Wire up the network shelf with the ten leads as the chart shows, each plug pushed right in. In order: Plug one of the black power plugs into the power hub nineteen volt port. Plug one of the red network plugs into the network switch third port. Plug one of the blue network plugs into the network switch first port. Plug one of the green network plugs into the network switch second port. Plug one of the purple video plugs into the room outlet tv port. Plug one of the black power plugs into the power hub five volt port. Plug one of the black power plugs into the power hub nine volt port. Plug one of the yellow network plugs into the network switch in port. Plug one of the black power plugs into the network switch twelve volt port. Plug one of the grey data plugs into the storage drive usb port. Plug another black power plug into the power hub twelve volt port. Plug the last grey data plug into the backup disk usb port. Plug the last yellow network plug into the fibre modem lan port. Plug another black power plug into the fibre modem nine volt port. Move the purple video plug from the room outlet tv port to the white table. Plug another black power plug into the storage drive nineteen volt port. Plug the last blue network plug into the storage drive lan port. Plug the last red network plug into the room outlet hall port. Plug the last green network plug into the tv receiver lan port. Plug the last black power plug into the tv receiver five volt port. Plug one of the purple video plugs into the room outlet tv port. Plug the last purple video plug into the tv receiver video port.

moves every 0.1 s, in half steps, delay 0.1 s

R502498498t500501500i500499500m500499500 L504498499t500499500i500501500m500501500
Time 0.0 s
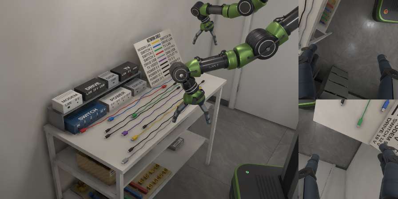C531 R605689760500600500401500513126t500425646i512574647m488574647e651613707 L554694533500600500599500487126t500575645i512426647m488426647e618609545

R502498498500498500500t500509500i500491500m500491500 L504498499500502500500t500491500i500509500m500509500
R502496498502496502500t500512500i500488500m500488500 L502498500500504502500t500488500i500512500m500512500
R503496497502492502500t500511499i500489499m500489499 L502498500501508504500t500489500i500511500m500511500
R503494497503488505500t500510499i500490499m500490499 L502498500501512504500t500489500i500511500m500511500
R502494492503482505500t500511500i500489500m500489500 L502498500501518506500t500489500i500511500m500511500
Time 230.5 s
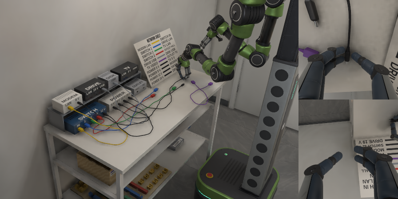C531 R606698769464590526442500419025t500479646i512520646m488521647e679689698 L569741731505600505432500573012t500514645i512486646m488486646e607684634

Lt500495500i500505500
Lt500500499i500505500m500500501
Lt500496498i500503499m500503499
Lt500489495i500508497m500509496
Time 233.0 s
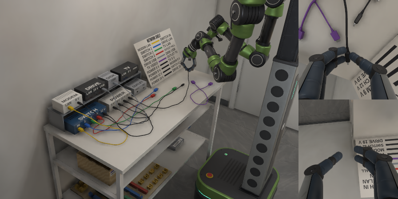C531 R606698769464590526442500419025t500479646i512520646m488521647e679689698 L575722723501600508402499519005t500510644i512488646m488488646e611685633

B499528500
B499542500
B499553500
B499559500
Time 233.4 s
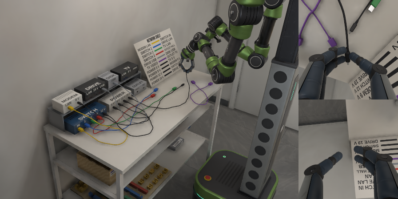C531 R601698762464590526442500419025t500479646i512520646m488521647e673689690 L569722716501600507402499519005t500510644i512488646m488488646e605685624

B499561499
B499559499
L505498503 B499553500
B499543500
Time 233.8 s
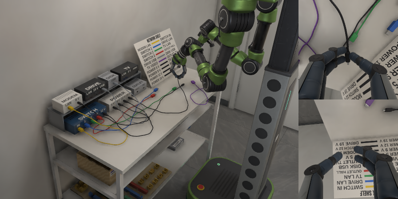C531 R584698737464590526441500419025t500479646i512520646m488521647e656689664 L552722691501600508402500519005t500510644i512488646m488488646e587685599

B500530500
B500516500
hold
hold
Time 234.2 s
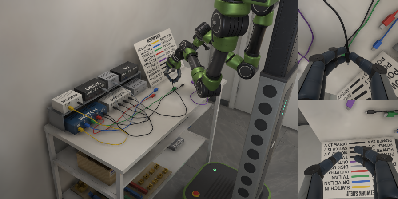C531 R577698728464590527441501419025t500479646i512520646m488521647e651689657 L546722682501600508402500519005t500510644i512488646m488488646e582685592

hold
hold
hold
hold
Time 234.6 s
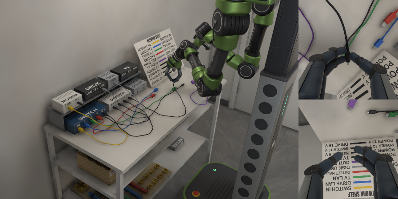C531 R578698729464590526441500419025t500479646i512520646m488521647e651689658 L547722683501600508402499519005t500510644i512488646m488488646e582685593

hold
hold
L503498497
L501498480500494500500
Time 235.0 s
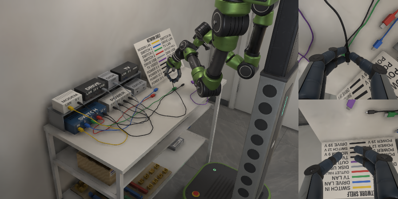C531 R578698729464590526441500419025t500479646i512520646m488521647e651689657 L546722682501600508402500519005t500510644i512488646m488488646e582685592

L498500454500486498500
L498506411500478498500
L496512372500472500500
L497516343500470500500
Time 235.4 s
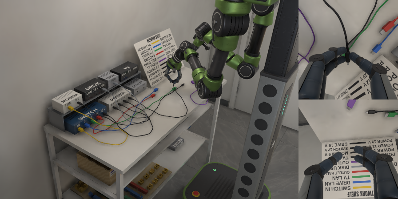C531 R578698729464590526441500419025t500479646i512520646m488521647e651689657 L546723675501600508401500512005t500510644i512488646m488488646e584687584

L496518329500468500500t500488495m500511496
L493516326500466500500t500486494i500512496m500512495
L486516327500464500500t500484493i500513495m500514494
L473512330500460502500t500484492i500514494
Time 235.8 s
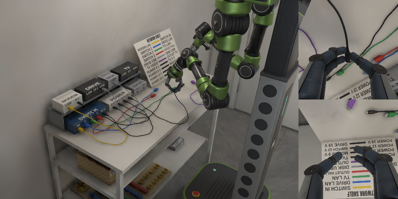C531 R578698729464590526441500419025t500479646i512520646m488521647e651689657 L545725649500600509400500495005t500510644i512488646m488488646e590689562

L458508333500454502500t500484492
L440500339502446502500
L427496344503440503500
L418492348503438503500
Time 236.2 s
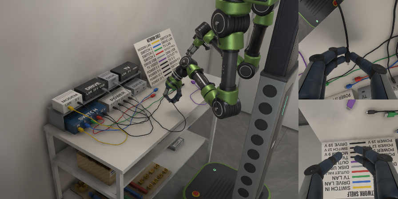C531 R578698729464590526441500419025t500479646i512520646m488521647e651689657 L540727626497600509404500473005t500510644i512488646m488488646e597687550

L410490354503436503500
L396486370503440503500
L379480390502446500500
L361470435502460498500
